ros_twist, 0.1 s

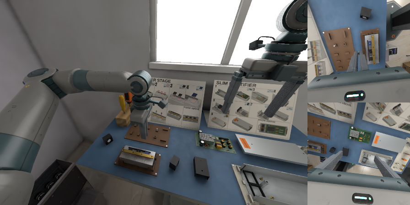R 472 -262 273, 0 0 -100, 0 -100 0, 128. L 464 104 100, 1 -1 -100, -100 10 -1, 8. Base. Camera 144 12 483, 84 13 -53, 15 -99 0

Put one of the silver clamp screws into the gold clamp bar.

right_twist: {linear: {x: -0.001, y: 0.004, z: 0.001}, angular: {x: 0.00, y: 0.00, z: 0.00}}
right_gripper: {position: 0.128}
left_twist: {linear: {x: -0.134, y: 0.086, z: -0.019}, angular: {x: 0.00, y: 0.00, z: 0.00}}
left_gripper: {position: 0.000}
cmd_vel: {linear: {x: 0.000, y: 0.000}, angular: {z: 0.00}}
